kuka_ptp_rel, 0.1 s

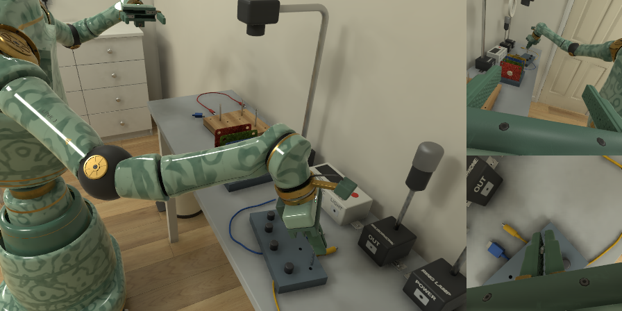R joints 55 53 -15 59 67 -94 -129, 579 -649 91, 34 -29 -89, -63 -77 1, 5. L joints 34 61 -7 115 -59 75 -74, 428 206 329, 7 -100 -7, -100 -7 7, 110. Torso joints 270. Base. Camera 258 -960 558, 33 76 -55, 92 -38 4

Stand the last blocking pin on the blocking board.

R: PTP_REL {A1 -1.71, A2 0.72, A3 0.57, A4 5.15, A5 0.47, A6 -0.25, A7 2.19}
R: GRIP(0.0)
L: PTP_REL {A1 -0.08, A2 0.03, A3 0.08, A4 0.02, A5 0.04, A6 0.01, A7 -0.03}
